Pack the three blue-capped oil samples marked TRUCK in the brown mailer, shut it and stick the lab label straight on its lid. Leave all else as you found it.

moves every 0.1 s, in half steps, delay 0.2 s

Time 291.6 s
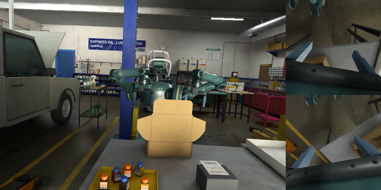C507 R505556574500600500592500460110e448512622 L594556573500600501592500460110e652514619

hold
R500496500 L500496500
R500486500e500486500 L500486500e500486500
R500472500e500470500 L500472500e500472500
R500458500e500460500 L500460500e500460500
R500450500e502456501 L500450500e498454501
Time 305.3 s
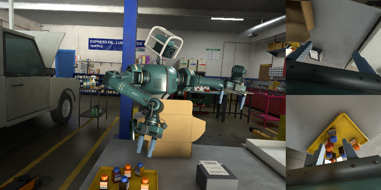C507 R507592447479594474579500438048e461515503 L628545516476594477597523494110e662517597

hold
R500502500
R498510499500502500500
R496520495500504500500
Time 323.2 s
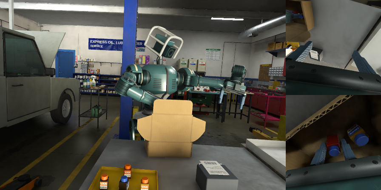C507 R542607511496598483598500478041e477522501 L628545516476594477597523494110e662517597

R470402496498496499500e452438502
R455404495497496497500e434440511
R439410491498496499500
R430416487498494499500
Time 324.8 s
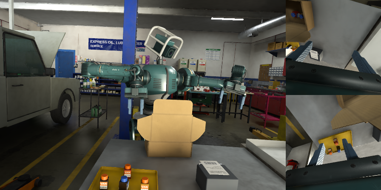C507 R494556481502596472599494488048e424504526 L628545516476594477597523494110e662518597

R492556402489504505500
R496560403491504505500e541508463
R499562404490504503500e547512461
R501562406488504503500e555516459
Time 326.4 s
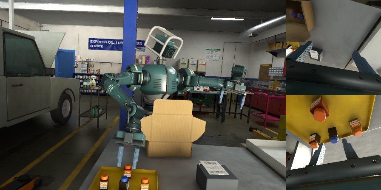C507 R491594420491588454598500481048e457518505 L628545516476594477597523494110e662517597

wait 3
R501510496
R500520492500504500500
R497534484500506500500
R494540481500506500500
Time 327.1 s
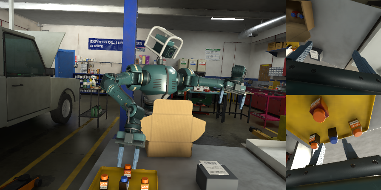C507 R491594420491588454598500481048e458519504 L628545516476594477597523494110e662517597

R494540481
R496536480
R497530484
R497522488
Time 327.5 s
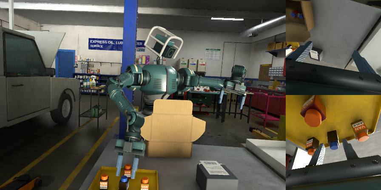C507 R490601417489589455597500477048e465525503 L628545516476594477597523494110e662517597

R498512494
R499504498
hold
R499498498498500501477
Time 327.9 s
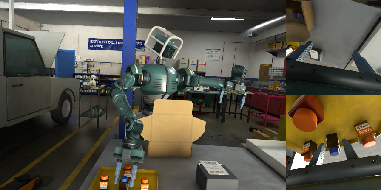C507 R490607414489589455597500477048e470530503 L628545516476594477597523494110e662517597

R500500500
hold
hold
hold
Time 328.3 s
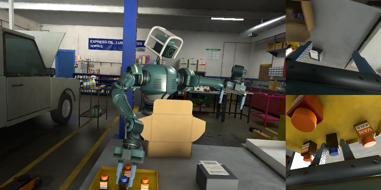C507 R490607414489588454597500477038e470529503 L628545516476594477597523494110e662517597

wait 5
R498498499
hold
hold
hold
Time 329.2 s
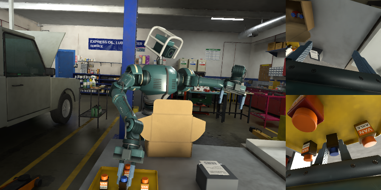C507 R489607414489588454597500477029e470529503 L628545516476594477597523494110e662517597

R501484502
R502466506502500499500
R500440521e454450501
R501422537504502499500e439436506
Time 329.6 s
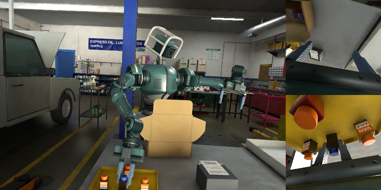C507 R489605414489588454597500477029e469529503 L628545516476594477597523494110e662517597

R499410552506502498500e429430515
R500408563
R501410566504500499500
R502410570506500498500
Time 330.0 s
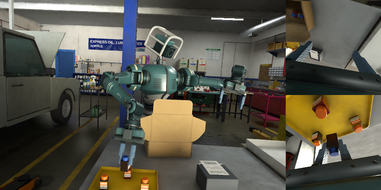C507 R489588423489589456597500476029e457516505 L628545516476594477597523494110e662517597

R503412572506500498500
R503414574506502498500
R506418577506502500500e462464528
R507420579506500500500
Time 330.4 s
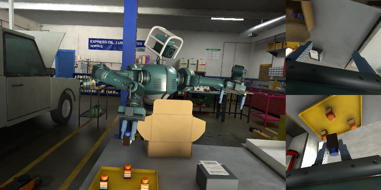C507 R490571436490590458597500477029e443507511 L628545516476594477597523494110e662517597

R508424585
R512430588504500499500
R518442595504502499500
R523454600
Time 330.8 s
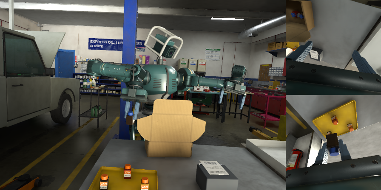C507 R491552455490592461597500476029e435501517 L628545516476594477597523494110e662517597

R531470604e487482514
R535490604
R543512602
R549530594500500500500
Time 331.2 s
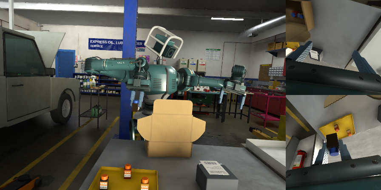C507 R495544474490592462597500476029e430498522 L628545516476594477597523494110e662517597

R553550587498498501500
R554564578498498501500
R555572565498500501500
R556578556496500501500e583510448
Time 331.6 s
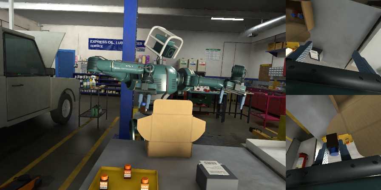C507 R506551496490591460597500476029e435496518 L628545516476594477597523494110e662517597

R557584550494498500500e593520449
R555586544494498500500e599534454
R551586537496500499500e600546464
R546582530496500501500
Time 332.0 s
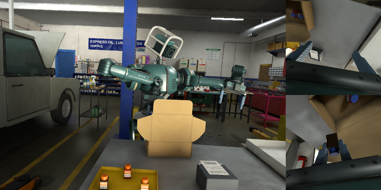C507 R517568508489590457597500477029e452499507 L628545516476594477597523494110e662517597

R532562522
R516540512498500499500
R506520505
hold
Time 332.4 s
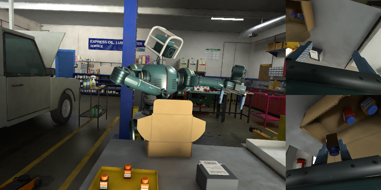C507 R526584514489588455597501477029e471509501 L628545516476594477597523494110e662517597

hold
hold
R499512498
R499530498501498502500
R499554498e510530499
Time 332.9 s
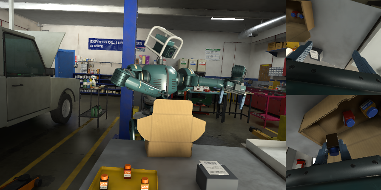C507 R526585514489588454597500476029e472511501 L628545516476594477597523494110e662517597

R500572500e515540500
R500578500e520544503
R500572500
R500550500
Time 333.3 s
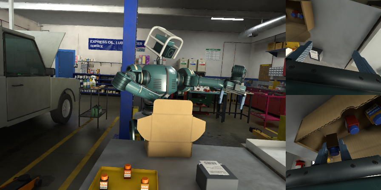C507 R526596514489588454597501477029e474517501 L628545516476594477597523494110e662517597

R500526500500500500512e495526504
R500510500
hold
hold
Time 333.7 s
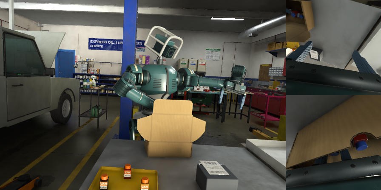C507 R526607514489588454597500477031e476525502 L628545516476594477597523494110e662517597

hold
hold
R500484500500498500500 L500500500500502500460
R500464500502494501500 L501502498498504501460
R502438501507486502500 L503502495496506501460
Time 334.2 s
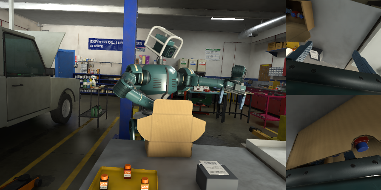C507 R526607514489588454597501477041e476525502 L628545516476594477597523494110e662517597

R504414501510476505481 L504504493496510499460
R506398500512466507500e467416501 L505504490494514500460e499500498
R506392500515460508500e458410506 L507506488492518500460e500506500
R508390500515454508500e455416516 L511508486489522499460e498514501
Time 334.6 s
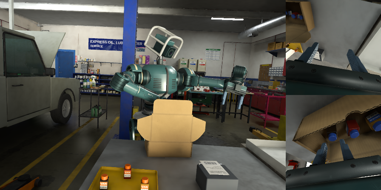C507 R526592514492590458599504491031e471517501 L628546515475594476597522487075e662517597

R512390499514452506500 L510508485487524500461e498514501
R513390496514450504500 L509508483487524500500e499506498
R515390494514448504500 L509508483487524500500
R516394489513444502500 L510510485487524500500
